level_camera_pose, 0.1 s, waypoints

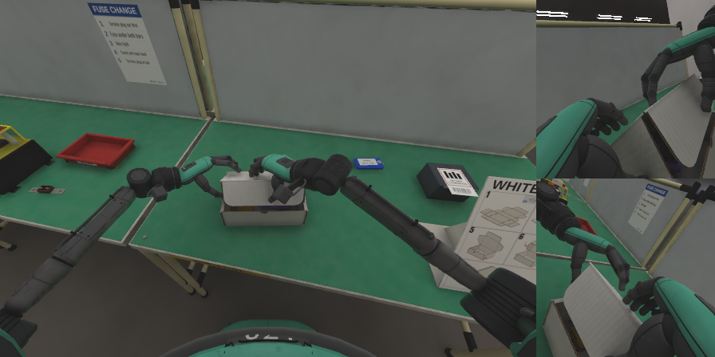R -15 427 352, -33 93 13, -57 -31 76, 72, tips 17 2 124, 21 90 125, 4 88 125, -12 88 122, -27 90 109. L -117 459 391, 69 72 6, -50 54 -68, 73, tips 19 -4 125, 21 -92 125, 4 -92 125, -13 -92 121, -27 -92 108. Base. Head 0 46. Camera 579, 0 75 66, 100 0 0
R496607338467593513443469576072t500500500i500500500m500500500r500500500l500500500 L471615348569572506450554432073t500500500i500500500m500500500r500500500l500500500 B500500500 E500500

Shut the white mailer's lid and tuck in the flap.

R496611340467594500443480580055t498510500i500496500m500498500r500496500l500497501 L472617348570571507451555432076t491504499l500498500 B500501500
